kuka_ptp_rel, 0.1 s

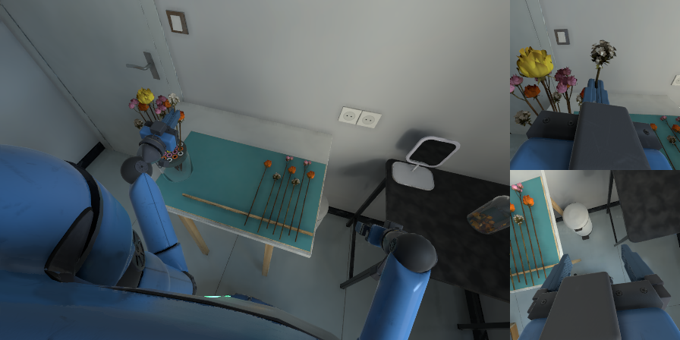R joints 1 -9 134 0 -93 0, 459 -220 179, 53 0 -85, 0 -100 0, 94. L joints 46 -1 123 57 -48 -57, 524 473 359, 99 13 2, 13 -97 -21, 4. Torso joints 737. Base. Head 22 54. Camera 98 28 833, 54 22 -81, 37 -93 0

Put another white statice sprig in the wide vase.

L: PTP_REL {A1 0.09, A2 -0.23, A3 -0.86, A4 0.95, A5 0.50, A6 -1.33}
L: GRIP(0.0)
